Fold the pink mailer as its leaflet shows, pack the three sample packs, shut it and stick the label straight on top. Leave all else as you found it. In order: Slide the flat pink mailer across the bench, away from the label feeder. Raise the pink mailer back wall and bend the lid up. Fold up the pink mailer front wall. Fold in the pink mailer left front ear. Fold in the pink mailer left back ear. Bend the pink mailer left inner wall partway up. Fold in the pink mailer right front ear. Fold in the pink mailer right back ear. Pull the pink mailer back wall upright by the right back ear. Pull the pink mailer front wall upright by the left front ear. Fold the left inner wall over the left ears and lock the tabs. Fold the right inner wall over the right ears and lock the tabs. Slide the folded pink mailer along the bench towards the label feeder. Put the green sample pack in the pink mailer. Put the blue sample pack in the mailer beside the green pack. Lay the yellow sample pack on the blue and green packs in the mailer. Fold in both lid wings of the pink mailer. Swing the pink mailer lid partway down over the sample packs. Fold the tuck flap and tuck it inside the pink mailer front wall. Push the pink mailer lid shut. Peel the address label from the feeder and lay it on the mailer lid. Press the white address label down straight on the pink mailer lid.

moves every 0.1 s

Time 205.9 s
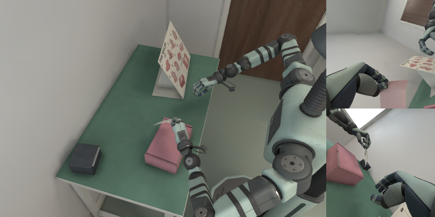C549 R542719464448583480422444471016t513525604i518554605m503554606r489554602e652667503 L514709413468544584516590459000t512466603i519459605m505458605r492464547e533685301

R447505452498496504500e419496504 L501500499e500500499
R450505454499496504500e426503495 Le501503500
R454503458499496504500e434507489
R460502464499496503500
R469502472499497502500
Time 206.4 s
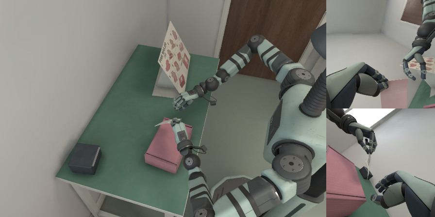C549 R518722442445580474428440466016t513525604i518554605m503554606r489554602e615667500 L513710413468544584516590459000t513466603i519459605m506459605r492464547e533686300

R479501480500498502500
R490499489
R498499496500500501500
hold
hold
hold
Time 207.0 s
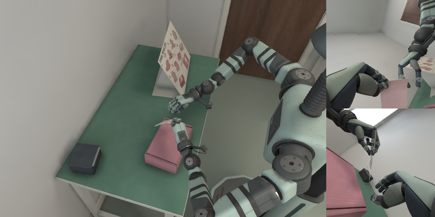C549 R514722438444579473429438466016t513525604i518554605m503554606r489554602e608668497 L514709413468544584516590459000t513466603i519459605m506459605r492464547e533686300

hold
R501500501
hold
R501500501
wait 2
Lt504475487m498514490
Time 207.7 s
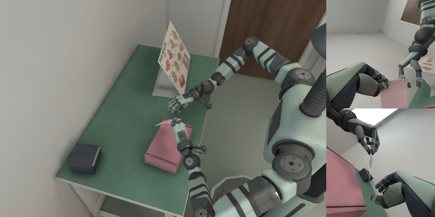C549 R514722439444579473429438466016t513525604i518554605m503554606r489554602e608668498 L513709413468544584516590459000t513466603i519459605m506459605r492464547e533686300

R501499499 L501503499502500501500
R501500497500501500500 L502509498505501502500
L502515497505501502500
R501500498 L503518495504500502500
L504519493
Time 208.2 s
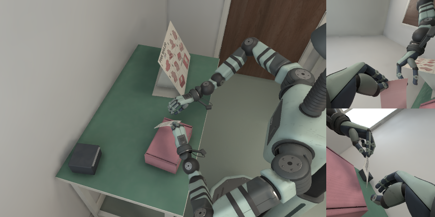C549 R514722438444579474429438467016t513525604i518554605m503554606r489554602e607668497 L514715412467538587513592464000t513466603i519459605m505459604r492464547e534691303

L505519491
L506518489
L506517488
L505516489
L505516491
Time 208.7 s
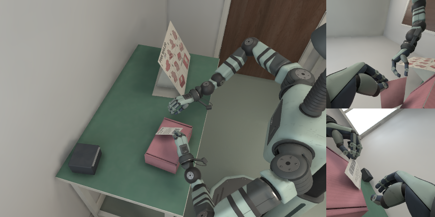C549 R514722438444579474429438467016t513525604i518554605m503554606r489554602e607668497 L516724406467537587513593465000t513466603i519459605m505459604r492464547e537696302

L505515492
L504513493
L503511495
L502509497
L502506498
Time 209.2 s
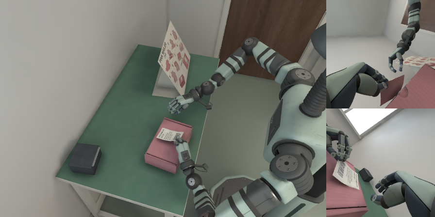C549 R514722438444579474429438467016t513525604i518554605m503554606r489554602e607668497 L518731403467537587513593465000t513466603i519459605m505459604r492464547e539699302

hold
hold
hold
hold
hold
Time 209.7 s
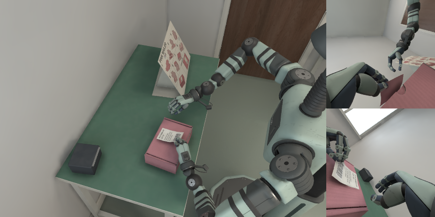C549 R514722438444579474429438467016t513525604i518554605m503554606r489554602e607668497 L518732403467537587513593465000t513466603i519459605m505459604r492464547e539700302

L501499500
Lt503475487
L502499500
hold
L501499500
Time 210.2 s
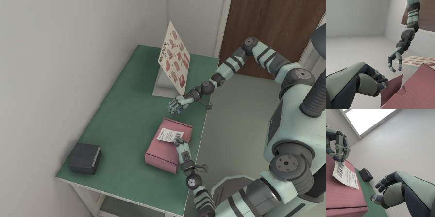C549 R514722438444579474429438467016t513525604i518554605m503554606r489554602e607668497 L518732403467537587513593465000t513466603i519459605m505459604r492464547e539700302

hold
L502499501500499500500
L503499501500497500500
L504499502500496500500
L504500503500495500500
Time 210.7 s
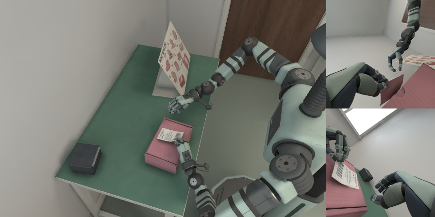C549 R514722438444579474429438467016t513525604i518554605m503554606r489554602e607668497 L519732404464538586514593465000t513466603i519459605m505459604r492464547e539701302

L504500503500496500500
L504499502500497500500
L502499500500498500500
hold
hold
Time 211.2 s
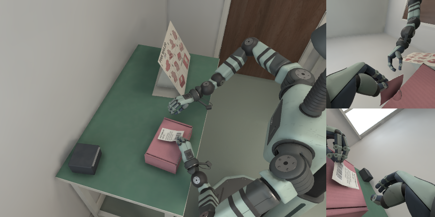C549 R514722438444579474429438467016t513525604i518554605m503554606r489554602e607668497 L520732405460538584516593466000t513466603i519459605m505459604r492464547e540702304

L501499500
hold
L501499499500502500500
L499499498500504500500
L498500497500505500500
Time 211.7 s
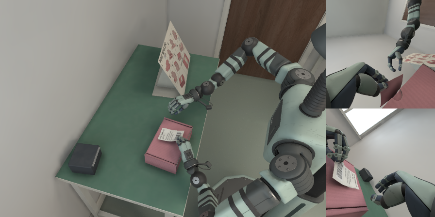C549 R514722438444579474429438467016t513525604i518554605m503554606r489554602e607668497 L520732404462538585515593466000t513466603i519459605m505459604r492464547e539701303

L498500496500506500500
L498500497500505500500
L499499498500504500500
L500499499
hold
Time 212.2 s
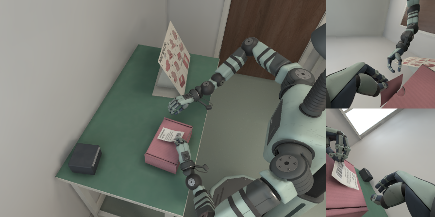C549 R514722438444579474429438467016t513525604i518554605m503554606r489554602e607668497 L519732403469538587513593465000t513466603i519459605m505459604r492464547e538699302

hold
R496501490
R490503479
R484506470
R483509468500499500500
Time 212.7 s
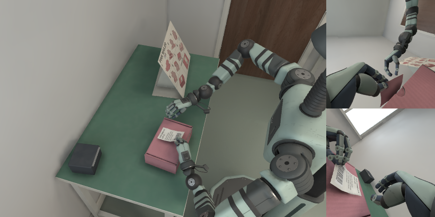C549 R510724431444579474429438466016t513525604i518554605m503554606r489554602e600670494 L519732403469538587513593464000t513466603i519459605m505459604r492464547e538699302

R484512470
R486514475e478516482
R490516481 Lt502476488
R494516488
R497513494
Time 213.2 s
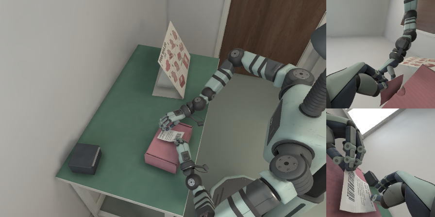C549 R503732419445579473429439466016t513525604i518554605m503554606r489554602e590677485 L519732403469538587513593465000t512466603i519459605m505459604r492464547e538699302

R500510498
R502507500
R502506500
hold
Rt500495501
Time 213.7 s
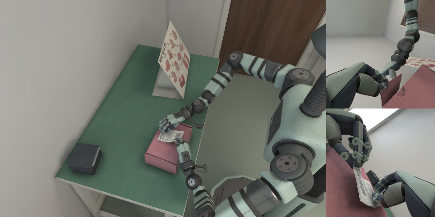C549 R502734419444579473429438466012t513529603i518554605m503554606r489554602e589679484 L519732403469538587513593465000t512466604i519459605m505459604r492464547e538699302

Rt499494502
Rt499493502
Rt499492502 Lt502481491i497511495m499510493
Rt499491502 Lt501493498i499504499m500504498
Rt499490502 Lt500501500i499500500m501500500
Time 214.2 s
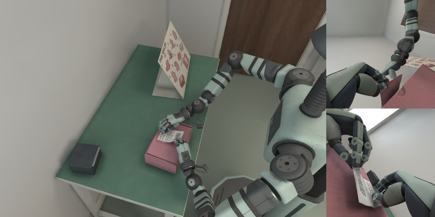C549 R502734419444579473429438466012t513529603i518554605m503554606r489554602e589679484 L519732403469538587513593465000t512467604i521459605m505458604r492464547e538699302

Rt499489502 Li498499500m500499500
Rt499489502 Lt500501500i500499500
Rt500489502 Li500498500m500499500
Rt500488502 Lt500503500i500496501m500497500
Lt500507500i500491500m500492500r500501502
